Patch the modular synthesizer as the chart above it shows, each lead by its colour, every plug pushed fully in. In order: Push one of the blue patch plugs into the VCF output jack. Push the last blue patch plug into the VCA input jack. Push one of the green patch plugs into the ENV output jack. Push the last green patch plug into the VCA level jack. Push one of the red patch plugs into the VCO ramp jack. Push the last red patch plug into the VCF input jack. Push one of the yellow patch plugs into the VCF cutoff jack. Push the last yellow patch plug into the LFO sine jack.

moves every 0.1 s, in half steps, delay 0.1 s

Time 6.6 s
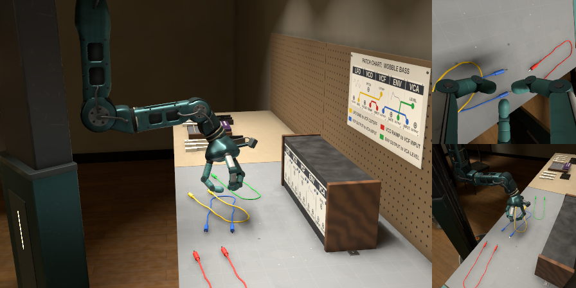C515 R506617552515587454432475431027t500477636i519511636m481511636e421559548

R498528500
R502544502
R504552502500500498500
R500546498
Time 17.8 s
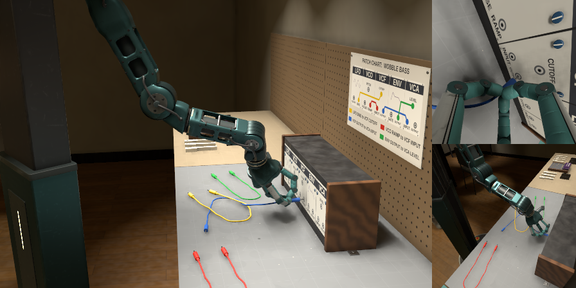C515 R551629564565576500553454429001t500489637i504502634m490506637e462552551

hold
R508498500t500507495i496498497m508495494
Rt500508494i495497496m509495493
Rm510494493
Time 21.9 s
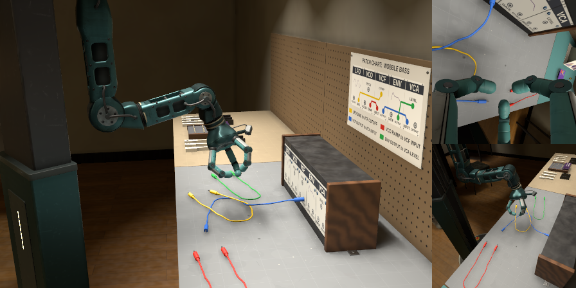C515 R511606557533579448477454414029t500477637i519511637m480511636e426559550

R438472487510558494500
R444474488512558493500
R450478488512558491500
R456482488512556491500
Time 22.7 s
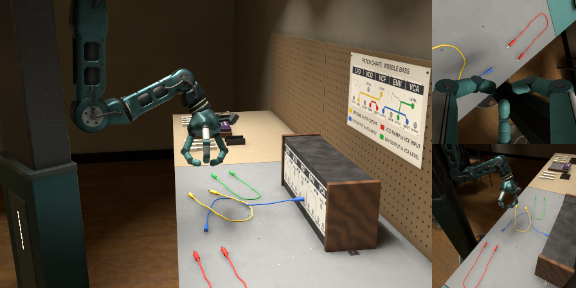C515 R490597552501586450417473452029t500477637i519511637m480511636e417558545

R498500500502512498500
R500500500500504498500
hold
hold
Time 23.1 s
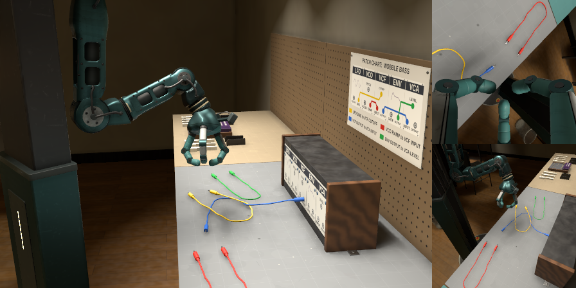C515 R490597552499587451412476459029t500477637i519511637m480511636e417558545

hold
R500508500e502508500
R500520500e502520500
R500532500e502532500
R500542500e500540500
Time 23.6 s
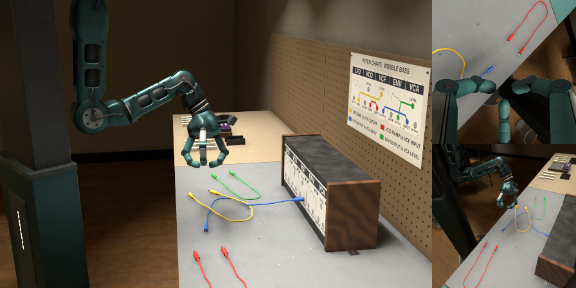C515 R490600552499587451412476459029t500477637i519511637m480511636e417560545

R500552500e498542500
R500552500e498542500
R500544500e500542500
R500540500e500542500
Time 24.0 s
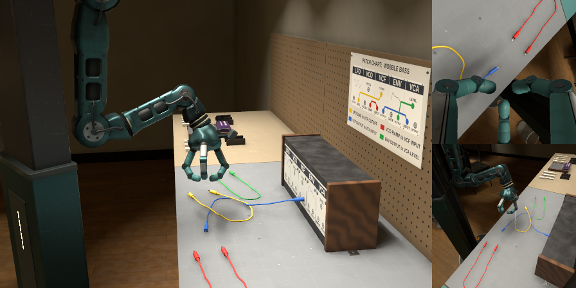C515 R490610552499587451412476459029t500477637i519511637m480511636e417569545

R500540500e502542500
R500542500e500542500
R500542500e500542500
R500542500e500542500
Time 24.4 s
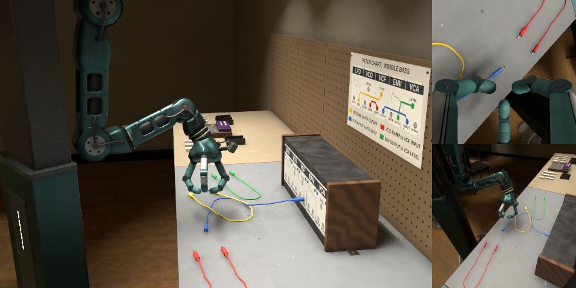C515 R490619552499587451412476459029t500477637i519511637m480511636e417578545

R500542500e500542500
R500540500e502542500
R500538500e502542500
R500530500e504542502
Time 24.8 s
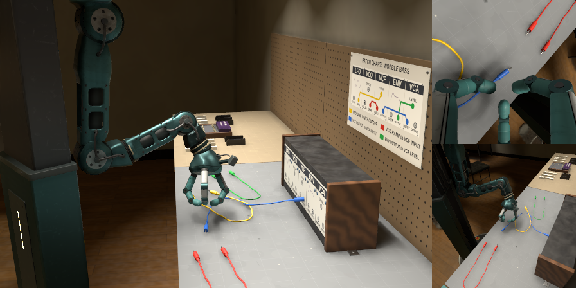C515 R490628552499587451412476459029t500477637i519511637m480511636e417587545

R500518500e504530502
hold
hold
hold
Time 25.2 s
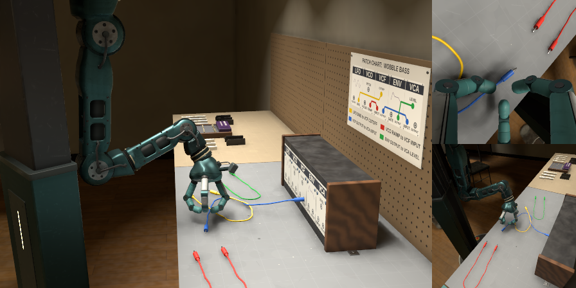C515 R490633552499587451412476459029t500477637i519511637m480511636e417594545

hold
R501512488
R501522476
R499526474
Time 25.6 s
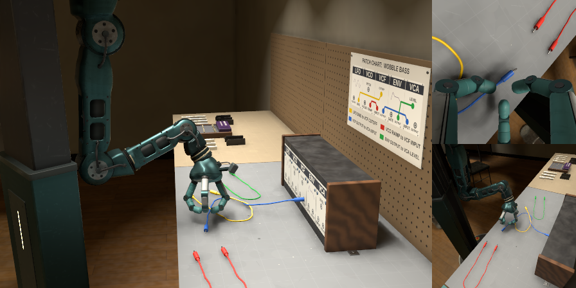C515 R490633551499587451412476459029t500477637i519511637m480511636e417593545

R499528478
R499526484
R501522488
R500516494
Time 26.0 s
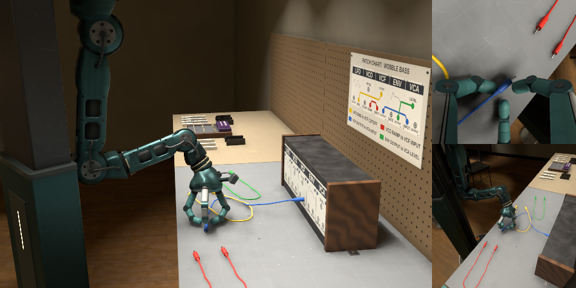C515 R490639547498587451412476459029t500477637i519511637m480511636e413593545

R500512498t500504500i497498500m502499500
R500508502t500505500i495497499m504498500
R500508504i496497500
R502508504m503498501
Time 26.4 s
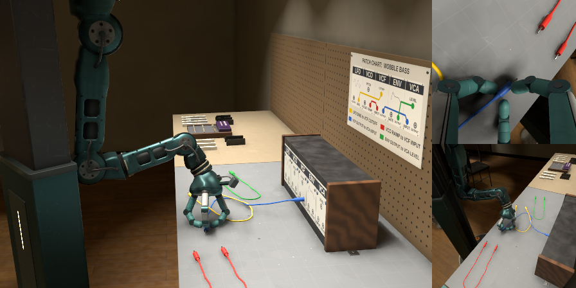C515 R490641546499587452412476459024t500481636i517510637m481511636e413593545

R502510504t500503500i497498500m503498501
Rt500503500i496497500m503498501
Rt500504501m503498501
Rt500504500i496498500m504498500
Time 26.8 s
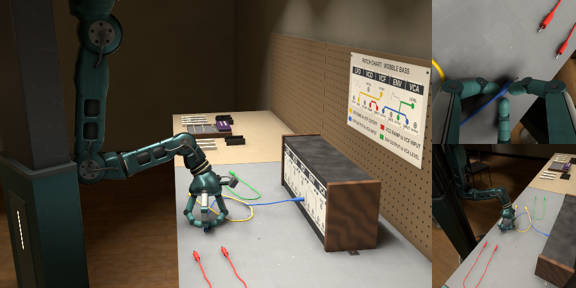C515 R489641547499588452413476458017t500484636i514508636m484509636e413593545

Rt500499500i496498500m504498500
Ri496498501m504498500
Rm504498500
Ri497498502m504498500
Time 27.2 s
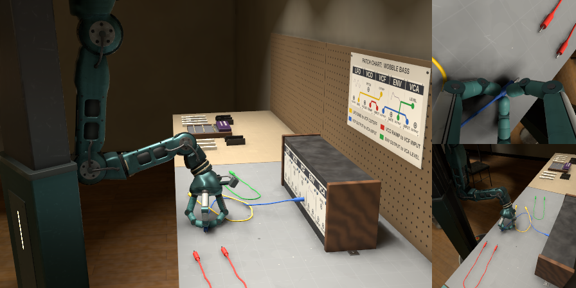C515 R490641547499587452412476458012t500485637i511506635m487508636e413593545

Rm500500499
Rm500500499
Ri497498501
hold
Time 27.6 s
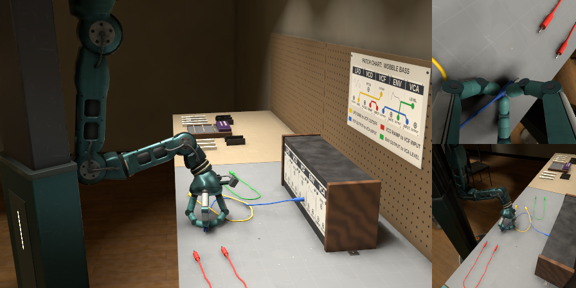C515 R490641547499587451412476459012t500484636i511506635m487507637e413593545

hold
Rt500501499i500500501m502499499
Rt500504498i496498499m505497497
Rt500506496i493496496m508495494
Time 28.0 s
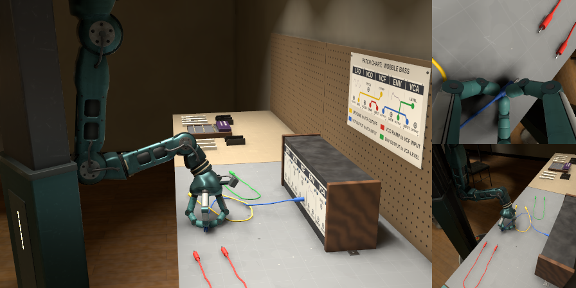C515 R490641547499587451412476459012t500484636i511506635m487507636e413593545

Rt500506497m509495494
hold
Rt500505497i498499501
Rt500506496i500500503m508495495
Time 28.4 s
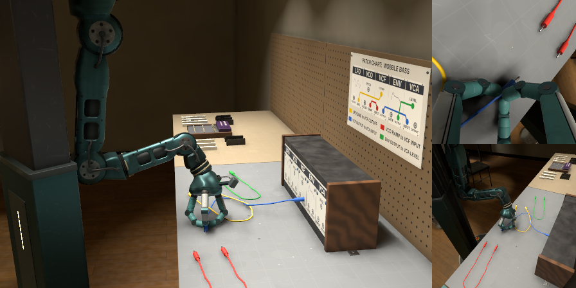C515 R489642547499588452412476458003t500488635i505503630m490506635e413593545

Rt500504497i497499500m506496496
Rm507496496
Rt500505497i497498500
R502502498
R502496498
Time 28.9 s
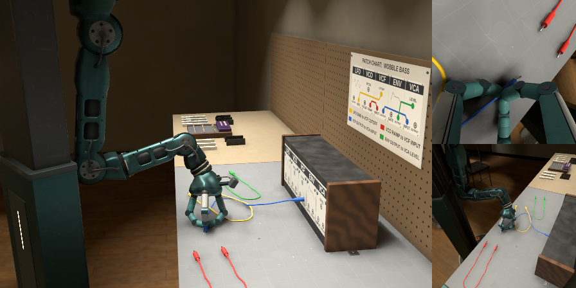C515 R489641547498588452412476458002t500488635i505503631m490506635e413593545

R502486500
R502478502500500500500t500504497m506496496
R500474502t500503499i498499501
R500472502i498499500
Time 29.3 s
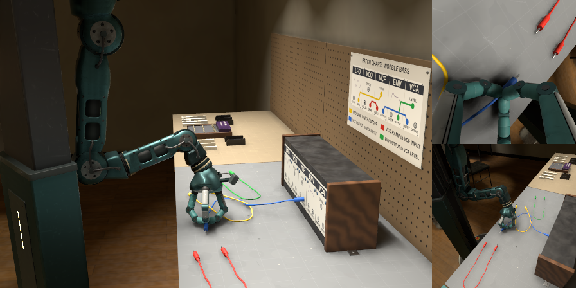C515 R490638547498588452412475458001t500489635i505503632m491505636e414593545

R500478502t500499501i503502503m500500501
R502484502t500502499i500500501m503498498
Rt500504497i498499499m506497496
Rt500503498i498499499m504498497
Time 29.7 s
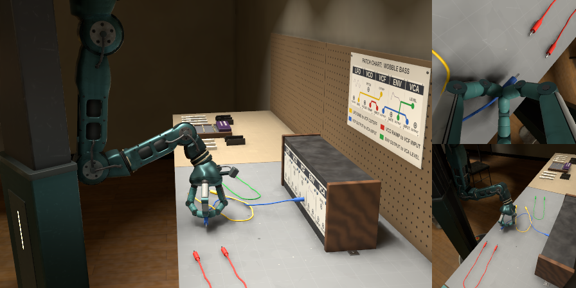C515 R490634548499588452412476458002t500489636i506503634m491505636e415593545

R498500500t500503498i498499499m505497497
Rt500504498i497498499m506497496
R500498500500498500500i497498498
R504488498500490502500
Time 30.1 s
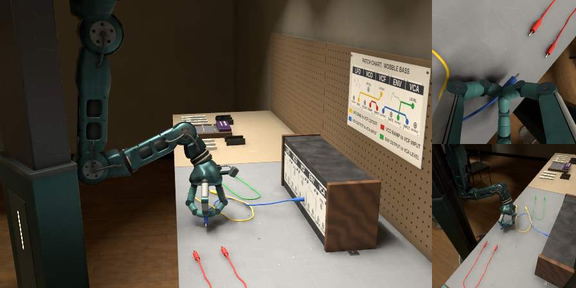C515 R490634548499588452412476458002t500489636i505503634m491505636e415593545

R510478496498480504500t500505497i496498498m507496495
R522470493496468506500
R533466487496460506500
R547468482496454506500
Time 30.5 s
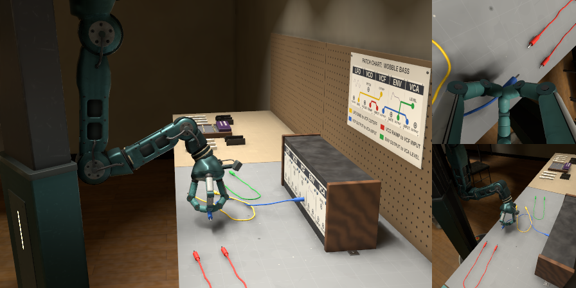C515 R493629546505587450422472444001t500489636i505503634m491505637e416593546

R555472478494448506500
R561476477492446504500
R565482475492444502500t500506496i495497497m508495494
R567490473494444500500t500507496i494497496
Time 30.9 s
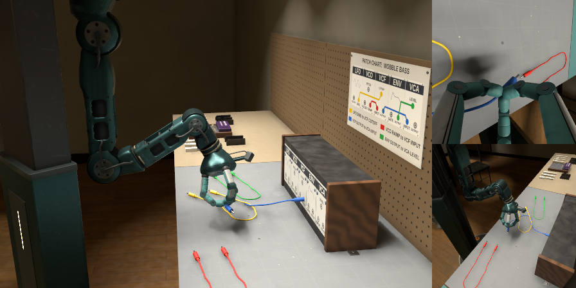C515 R506623542521585451450466420001t500489637i505503634m491505637e423594550

R569494473496444498500t500507495m510495493
R569498473500446496500t500506496m508495494
R571502473502444494500i496497497
R571508475504446492500
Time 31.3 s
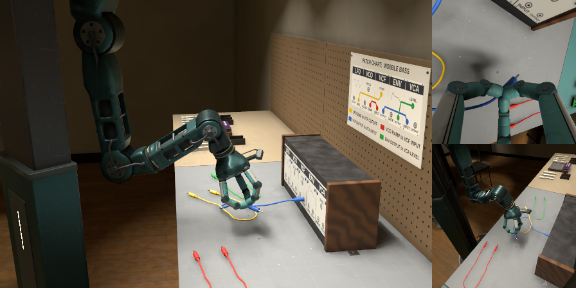C515 R521622536541583463485466407001t500489637i505503634m491505637e434594549

R571512477506446490500
R571516479512446491500t500505497m507496495
R571518479516448491500
R567516483518456491500
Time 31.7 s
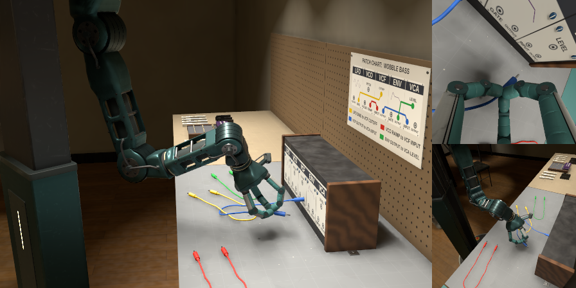C515 R537625532556582489521472406001t500489637i505503635m491505637e446592544

R557516488518464491500
R544512494516472493500
R532510499514480495500
R518506501508490498500
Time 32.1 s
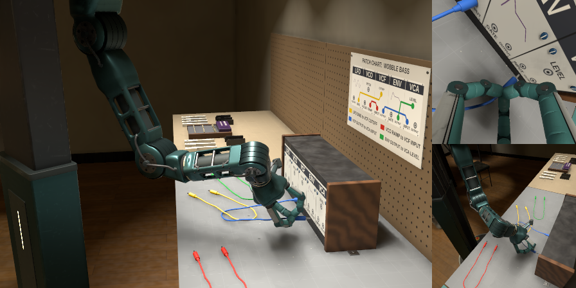C515 R549628530561578514543482411001t500490637i505503635m491505637e460586535

hold
hold
hold
hold
R504500500500496498500
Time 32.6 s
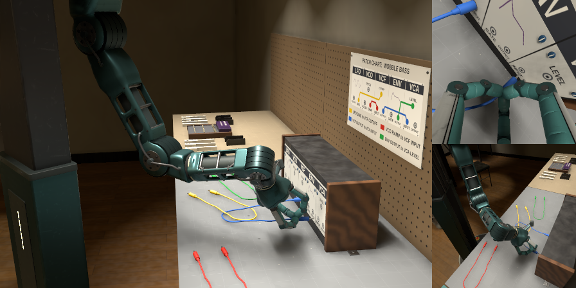C515 R550628531561577518545484412001t500490637i505503635m491505637e463584533

R506502500500492494500
R508502500500492494500
R508500500500494494500
R508502500500496496500
